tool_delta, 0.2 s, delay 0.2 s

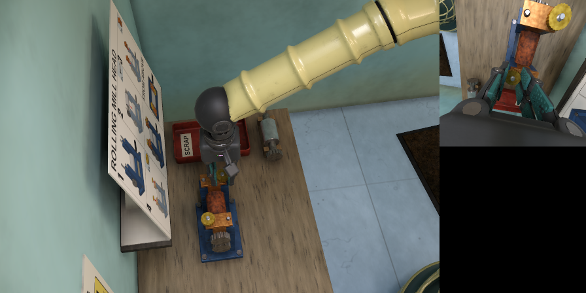R -30 942 549, 0 100 0, -100 0 -3, 25. Camera 1143, -3 84 55, 100 4 0

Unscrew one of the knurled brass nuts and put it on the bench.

R500501500500500442491
